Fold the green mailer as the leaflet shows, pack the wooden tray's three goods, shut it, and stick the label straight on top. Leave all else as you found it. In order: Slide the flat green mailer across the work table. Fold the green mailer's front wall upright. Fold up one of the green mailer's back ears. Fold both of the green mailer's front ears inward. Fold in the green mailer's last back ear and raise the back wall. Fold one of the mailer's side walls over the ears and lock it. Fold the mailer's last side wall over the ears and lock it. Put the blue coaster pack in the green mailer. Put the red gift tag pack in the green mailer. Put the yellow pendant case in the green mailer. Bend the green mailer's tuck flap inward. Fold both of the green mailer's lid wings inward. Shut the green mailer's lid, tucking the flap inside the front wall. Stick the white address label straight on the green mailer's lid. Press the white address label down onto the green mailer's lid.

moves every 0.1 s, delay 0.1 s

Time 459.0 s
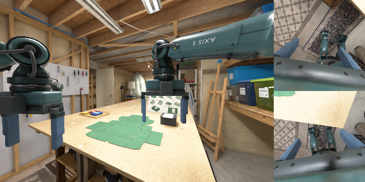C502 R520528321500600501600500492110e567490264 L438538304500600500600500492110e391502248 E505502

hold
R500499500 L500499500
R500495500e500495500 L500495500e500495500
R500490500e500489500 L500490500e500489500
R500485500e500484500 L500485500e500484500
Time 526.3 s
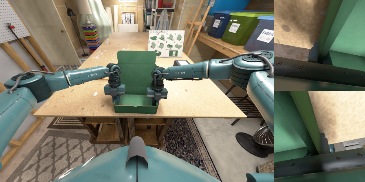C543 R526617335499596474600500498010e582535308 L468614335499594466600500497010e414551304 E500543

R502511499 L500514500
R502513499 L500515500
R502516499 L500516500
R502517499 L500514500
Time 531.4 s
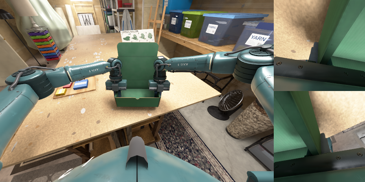C543 R529607340499596473600501501009e582530306 L471609340500596471600500500009e416548305 E500543

B507530460
B507528463
B506524469
B505520474
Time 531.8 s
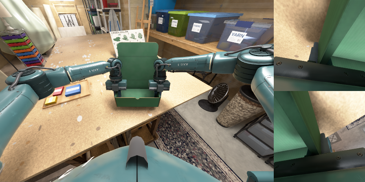C543 R529607340499596473600501501009e582530306 L471609340500596471600500500009e416548305 E500543

B504515479
B503511485
B501507491
hold
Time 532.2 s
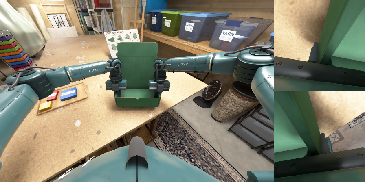C543 R529607340499596473600501501009e582530306 L471609340500596471600500500009e416548305 E500543

hold
hold
hold
hold
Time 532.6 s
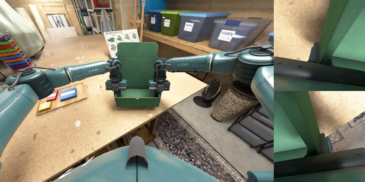C543 R529607340499596473600501501009e581530306 L471609340500596471600500500009e416548305 E500543

R501508501500500500500 L501509501500500500500
R502517503 L502517502
R502520503 L502520503
R502517503 L502517503
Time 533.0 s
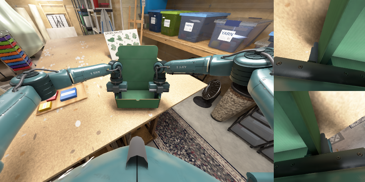C543 R529613341499596473600501501009e581534307 L471614340500596471600500500009e418551305 E500543

R502512502 L501513502
R501509501500500500519 L501509502500500500519
R500505501 L500505501
hold
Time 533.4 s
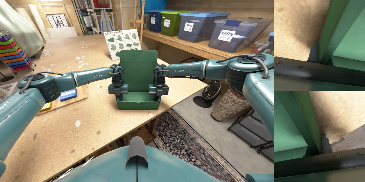C543 R530617342499596473600501501023e580536308 L472618342500596471600500500020e419553306 E500543

R501502500500500500500
hold
hold
R501475497503500500500 L499476497
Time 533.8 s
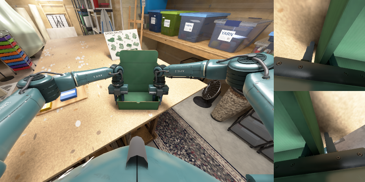C543 R530617342499597474600501501028e580536308 L472618342500596472600500500028e419553305 E500543

R503449495506500500500 L498449495499499501500
R507438494508500500500e521459485 L492438496502497501500
R516446494508500499500e523463481 L481446498504495501540
R535466498508501499500e533478477 L463466506505492501540
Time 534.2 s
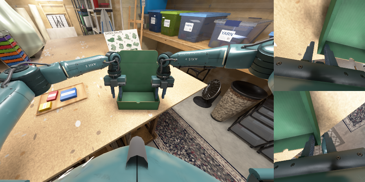C543 R533593340500599486600500501028e590521301 L468595340500597475600501504034e412542304 E500543

R552488501507501500500e542494473 L448488512506490501540
R555498502506500500500e540500472 L441498515506490502540
R550500501506500500500e533501474 L438500516507490502540
R539500501505500499500 L438501516507490502540
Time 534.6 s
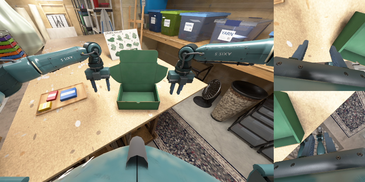C543 R553590340500600495600500500028e603519292 L446592345501599483598502518065e400539297 E500543

R527500501504500499500 L440501516507490502540
R514500501 L440502516507490502500
L440501515507489502500
L440501515507489502500
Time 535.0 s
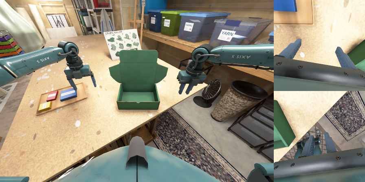C543 R563590341500600500600500500028e611520285 L416592352500600495594502535106e387539286 E500543

L439501516507490502500
L439501516507491502500
L441502515506492502500e495499493
L449509513504495502500e501500502
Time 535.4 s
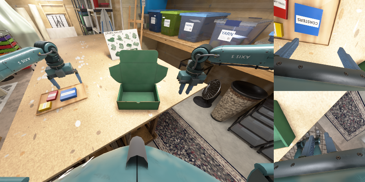C543 R563590341500600500600500500028e611520285 L389593359498600505588500548110e383540282 E500543

L459516511
L478522506
L493523502
L500514501
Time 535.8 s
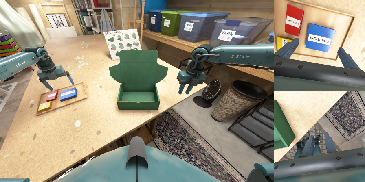C543 R563590341500600500600500500028e611520285 L378600362497600506587500550110e384542283 E500543

hold
hold
L501500500
L501502500
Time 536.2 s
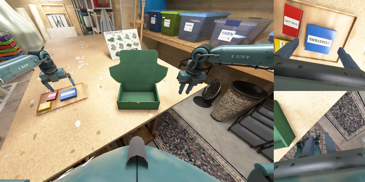C543 R563590341500600500600500500028e611520285 L378602362496600506587500550110e385543284 E500543

L501513499498500499500
L502525498497501498500
L502529498497501498500
L502526498497501498500
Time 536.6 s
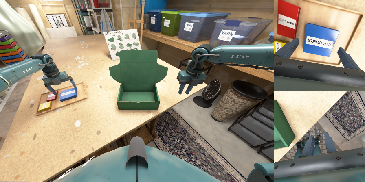C543 R563590341500600500600500500028e611520285 L378611361499600503587500549110e387547285 E500543

L502519498
L501514498498500499500
L500507499
hold
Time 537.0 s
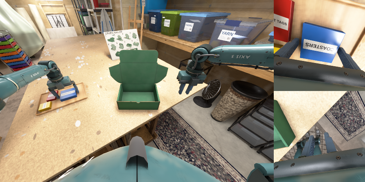C543 R563590341500600500600500500028e611520285 L379617360501600500588500548110e389550287 E500543

hold
L500500500500500500495
hold
L500500500500500500495
L500500500500500500495
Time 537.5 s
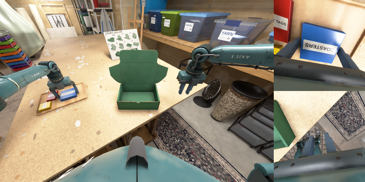C543 R563590341500600500600500500028e611520285 L379617360501600500588500548103e389550287 E500543

L500500500500500500495
L500500500500500500495
L500500500500500500495
L500500500500500500495
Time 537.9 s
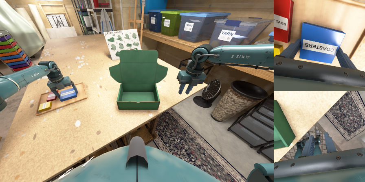C543 R563590341500600500600500500028e611520285 L379617360501600500588500548095e389550287 E500543

hold
L500500500500500500495
hold
L500500500500500500505
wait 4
L500499500
hold
L500499501
hold
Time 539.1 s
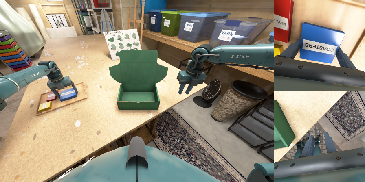C543 R563590341500600500600500500028e611520285 L379617361501600500588500548094e389550287 E500543

hold
L500486500
L501471499
L507456498500502500500
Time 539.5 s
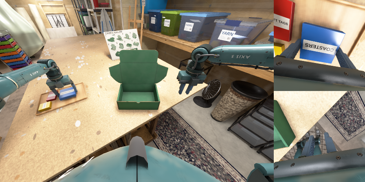C543 R563590341500600500600500500028e611520285 L379611361500600500588500548094e388547286 E500543

L516449496500503500500
L534458491500505500500
L550476487500508500500
L558488485500509500500
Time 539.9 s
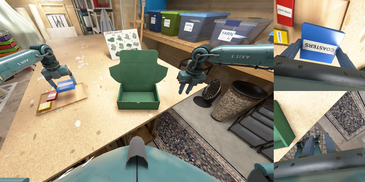C543 R563590341500600500600500500028e611520285 L393594357500600500591500541094e384540283 E500543

L561494485499509500500e501494500
L562495485499509500500
L562495485500509499500
L563496486500510499500
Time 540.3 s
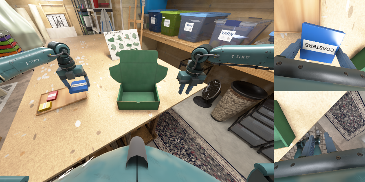C543 R563590341500600500600500500028e611520285 L420592351500600500596500528094e385539284 E500543

L562496488499509500500
L563497493499509500500
R501500500 L562498499500509499500
L563499504500509499500
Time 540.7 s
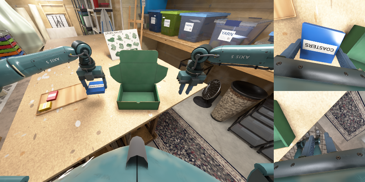C543 R563590341500600500600500500028e611520285 L448590348500600500599500514094e396538294 E500543

L563499507500509500500
L563500507500508500500
L562500507501507499500e548496521
L557501507501504499500
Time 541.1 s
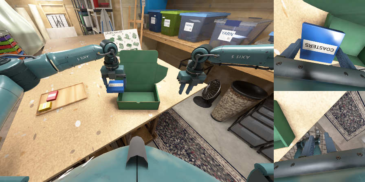C543 R563590341500600500600500500028e611520285 L475590351500600500600500502094e416538305 E500543

L549502506
L534508504
L519514502
L507523501
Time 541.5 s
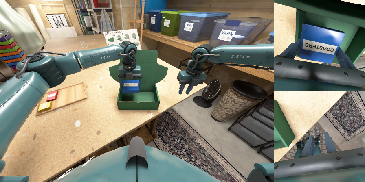C543 R563590341500600500600500500028e611520285 L491594353500600500600500501094e430539309 E500543

L502530501500500500500
L500533501
L499532500
L499530500
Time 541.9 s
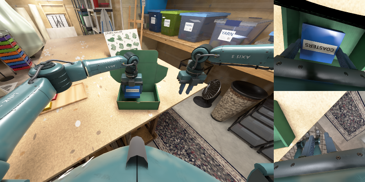C543 R563590341500600500600500500028e611520285 L492608353500600500600500501094e432546309 E500543

L500527500
L500520500
L500515500500500500512
L500507500
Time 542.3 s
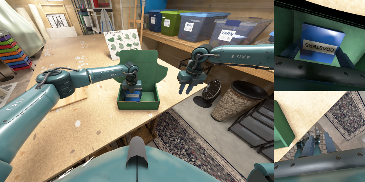C543 R563590341500600500600500500028e611520285 L492617353500600500600500501097e432551309 E500543

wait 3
L500500500
hold
hold
L500473500
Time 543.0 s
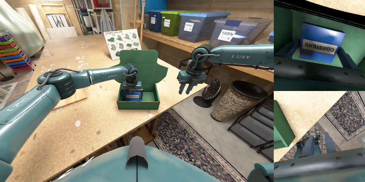C543 R563590341500600500600500500028e611520285 L492618353500600500600500501106e433551309 E500543

L498446500
L491437498
L480444497501499500495
L462462496502496500500
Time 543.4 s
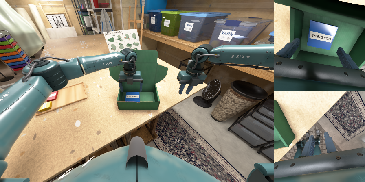C543 R563590341500600500600500500028e611520285 L488594353500600501600500501103e426539308 E500543

L446480494502494501495
L439494493503494501495
L437500493503494501495
L438503493503493501495
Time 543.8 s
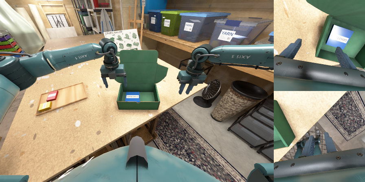C543 R563590341500600500600500500028e612520285 L462589350499600506599500511093e404537300 E500543

L438503494503493501495
L436503496503494501495
L436503499503494501495
L437503503503493501495e473499472
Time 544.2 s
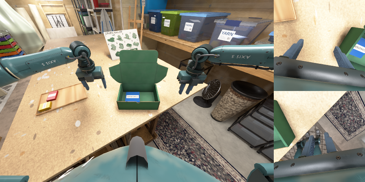C543 R563590341500600500600500500028e612520285 L434590348497599511598501520083e386538285 E500543

L437502506503493501495
L438502508503493501495
L438503508503494501495
L437502508503494501495
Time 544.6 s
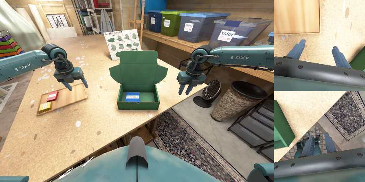C543 R563591341500600500600500500028e611520285 L407592350495599515595500530073e378540274 E500543

L437502508503493501495
R500500500 L437502509503494501495
L438502509503495501496
L438502508
